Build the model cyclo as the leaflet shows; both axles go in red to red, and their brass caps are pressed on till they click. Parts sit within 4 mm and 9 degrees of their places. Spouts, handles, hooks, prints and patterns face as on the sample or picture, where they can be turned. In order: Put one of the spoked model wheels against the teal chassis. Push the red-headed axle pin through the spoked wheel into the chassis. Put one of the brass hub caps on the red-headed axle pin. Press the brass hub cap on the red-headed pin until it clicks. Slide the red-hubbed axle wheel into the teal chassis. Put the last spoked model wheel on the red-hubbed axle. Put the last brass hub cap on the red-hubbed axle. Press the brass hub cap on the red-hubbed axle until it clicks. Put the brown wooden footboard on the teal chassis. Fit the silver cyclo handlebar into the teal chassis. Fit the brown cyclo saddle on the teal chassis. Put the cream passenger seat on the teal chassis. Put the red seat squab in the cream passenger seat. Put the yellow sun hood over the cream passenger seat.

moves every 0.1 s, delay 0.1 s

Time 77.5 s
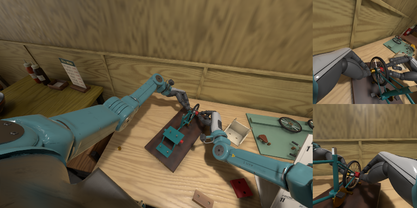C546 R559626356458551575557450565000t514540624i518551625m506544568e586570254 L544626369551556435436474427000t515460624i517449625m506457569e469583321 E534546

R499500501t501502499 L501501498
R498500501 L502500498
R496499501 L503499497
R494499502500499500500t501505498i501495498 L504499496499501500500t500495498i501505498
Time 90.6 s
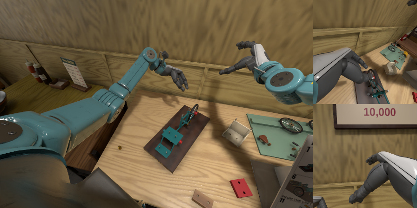C546 R572556365458551575557450565096t515482620i521611621m504612622e596515250 L536597373551556435437474427010t515471624i515435626m507457574e461579326 E534546

B496471528
B495465535
B494459542
B494453547
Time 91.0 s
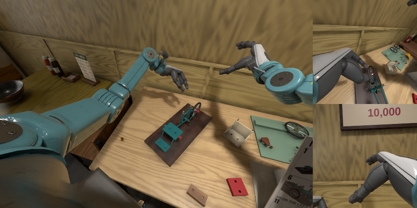C546 R572556365458551575557450565096t515482620i521611621m504612622e595515251 L536597373551556435437474427010t515471624i515435626m507457574e461579328 E534546

B494447552
B493443557
B493439562
B493436565
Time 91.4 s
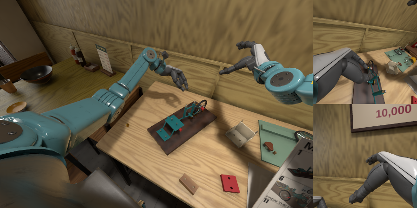C546 R572556365458551575557450565096t515482620i521611621m504612622e595515251 L536597373551556435437474427010t515471624i515435626m507457574e461579329 E534546

B493433567
R501501500 B493431569
L501500500 B493430571
B493430571
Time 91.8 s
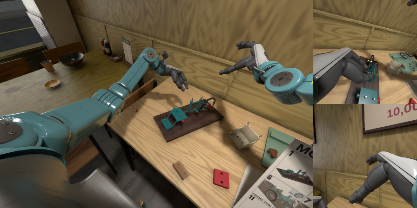C546 R572556365458551575557450565096t515482620i521610621m504612622e594515251 L536597373551556435437474427010t515471624i515435626m507457574e461579329 E534546

B493430570
B493432569
B493434567
B493436565
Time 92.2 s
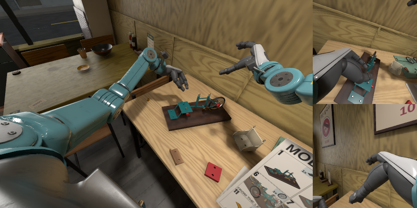C546 R572556365458551575557450565096t515482620i521611621m504612622e594515251 L536597373551556435437474427010t515471624i515435626m507457574e461579329 E534546

B493439561
B493443557
B494448552
B494454547
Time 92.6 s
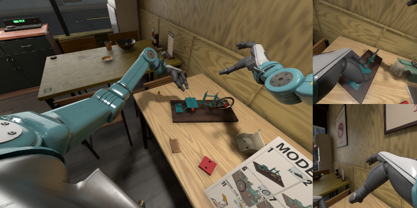C546 R572556365458551575557450565096t515482620i521610621m504612622e595515251 L536597373551556435437474427010t515471624i515435626m507457574e460579329 E534546

B495460541
B495466535
B496472528
B497479521
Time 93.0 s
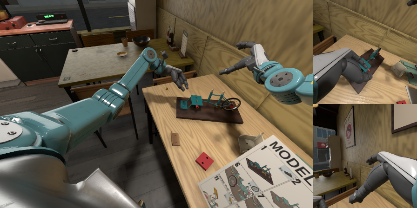C546 R572556365458551575557450565096t515482620i521610621m504612622e595515251 L536597373551556435437474427010t515471624i515435626m507457574e460579327 E534546

B498487514
B499494507
hold
hold
